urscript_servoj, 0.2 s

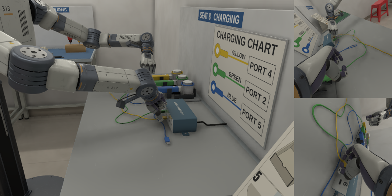R joints 67 21 -86 58 107 -42 -97, 675 -40 20, 50 8 -86, -28 96 -7, 4, tips 19 33 107, 18 59 107, 6 45 63, -10 43 56, -22 42 51. L joints 46 47 -41 69 103 -80 -66, 561 292 74, -11 -17 -98, -26 96 -14, 9, tips 17 -30 107, 18 -64 108, 6 -44 74, -10 -40 66, -21 -39 59. Torso joints 711. Base. Camera 711 -848 435, -10 92 -38, 99 11 -1
servoj([1.1768, 0.3664, -1.5036, 1.0159, 1.8606, -0.7359, -1.6909]) # right
rq_move(244) # right
set_thumb([0.019, 0.033, 0.107]) # right
set_index([0.018, 0.059, 0.107]) # right
set_middle([0.006, 0.045, 0.063]) # right
set_ring([-0.010, 0.043, 0.056]) # right
set_little([-0.022, 0.042, 0.051]) # right
servoj([0.7965, 0.8157, -0.7208, 1.2045, 1.8028, -1.4037, -1.1600]) # left
rq_move(231) # left
set_thumb([0.017, -0.030, 0.107]) # left
set_index([0.018, -0.064, 0.108]) # left
set_middle([0.006, -0.044, 0.074]) # left
set_ring([-0.010, -0.040, 0.066]) # left
set_little([-0.021, -0.039, 0.059]) # left
set_torso([0.711])
set_base([0.000, 0.000, 0.0000])

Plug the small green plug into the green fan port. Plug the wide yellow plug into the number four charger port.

servoj([1.1808, 0.3372, -1.4958, 0.9617, 1.8628, -0.7411, -1.7109]) # right
rq_move(255) # right
set_thumb([0.019, 0.053, 0.095]) # right
set_index([0.022, 0.042, 0.096]) # right
set_middle([0.006, 0.044, 0.063]) # right
set_ring([-0.011, 0.043, 0.056]) # right
servoj([0.8011, 0.8171, -0.7189, 1.2092, 1.8058, -1.4125, -1.1488]) # left
rq_move(229) # left
set_thumb([0.018, -0.030, 0.107]) # left
set_index([0.017, -0.065, 0.108]) # left
set_middle([0.006, -0.043, 0.074]) # left
set_ring([-0.010, -0.041, 0.066]) # left
